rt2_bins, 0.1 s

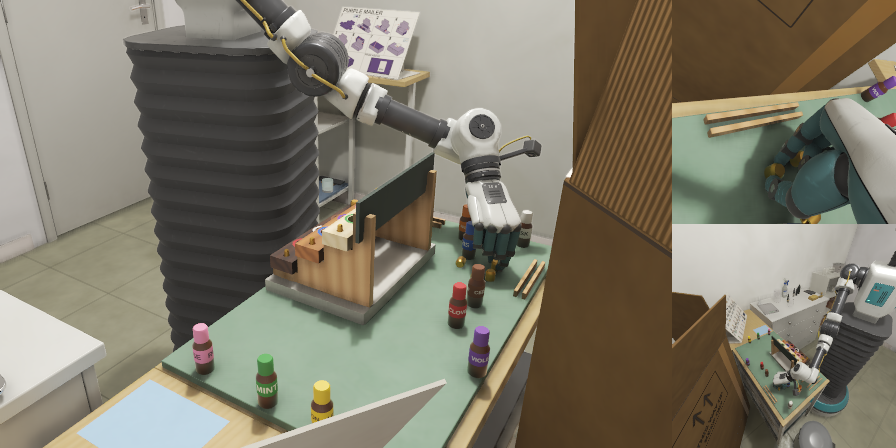R 583 -242 30, 0 0 -100, 47 -88 0, 3, tips 15 33 124, 16 59 125, 7 43 70, -9 40 62, -21 39 56. Base. Camera 577 -1140 513, -27 86 -43, 95 30 0

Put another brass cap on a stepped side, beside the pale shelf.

0 128 128 136 128 128 128 255 128 128 128 128 128 128 128 128 127 128 128 127 128 128 128 128 128 128
